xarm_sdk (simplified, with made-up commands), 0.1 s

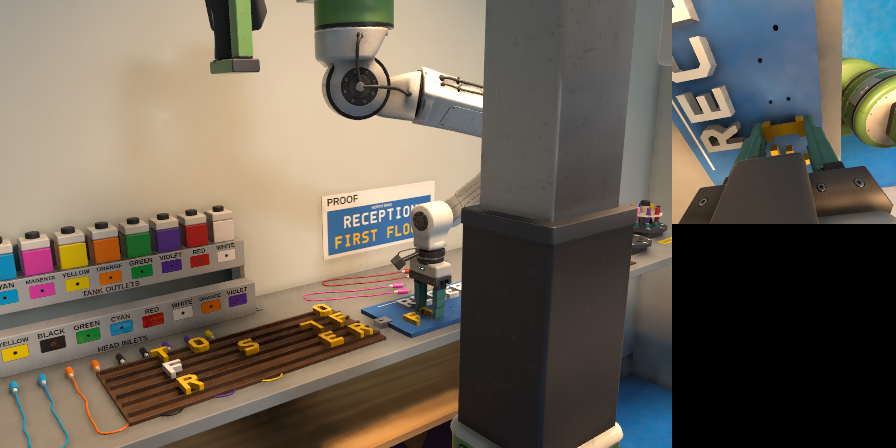R 427 -279 880, 0 0 -100, -100 0 0, 49. Base. Camera -552 637 1406, 81 -54 -23, -56 -83 -2
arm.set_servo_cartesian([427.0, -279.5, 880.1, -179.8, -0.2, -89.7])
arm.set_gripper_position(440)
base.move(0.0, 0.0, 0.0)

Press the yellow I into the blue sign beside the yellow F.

arm.set_servo_cartesian([427.0, -279.5, 871.0, -179.8, -0.2, -89.8])
arm.set_gripper_position(355)
base.move(0.0, 0.1, 0.0)
